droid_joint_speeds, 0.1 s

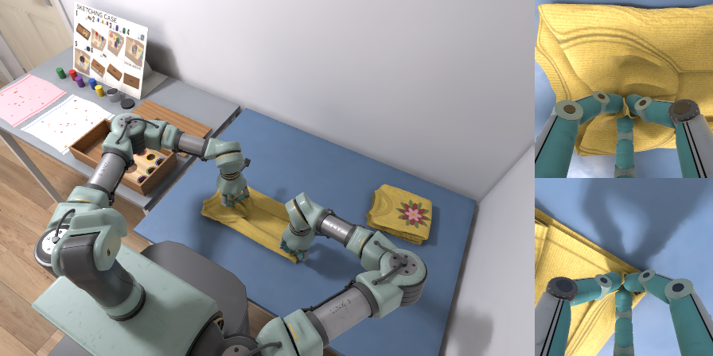R joints 92 37 -105 115 -123 92 52, 438 -155 21, 0 0 -100, -100 0 0, 2, tips 0 -11 143, 7 4 142, -7 4 142. L joints 89 29 -99 101 -122 97 -18, 490 113 32, 0 0 -100, 47 -88 0, 2, tips 0 10 143, 8 -4 143, -8 -3 143. Torso joints 301. Base. Camera -24 -304 1016, 53 30 -79, 50 -86 1

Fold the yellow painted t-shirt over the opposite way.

[0.01, 0.01, 0.00, -0.01, 0.01, 0.00, -0.02, 0.93, 0.000, 0.000, 0.000, 0.000, 0.000, 0.000, 0.000, 0.000, 0.000, -0.01, -0.04, 0.00, -0.09, 0.01, -0.01, -0.04, 0.91, 0.000, 0.000, 0.000, 0.000, 0.000, 0.000, 0.000, 0.000, 0.000, 0.000, 0.000, 0.000, 0.00]
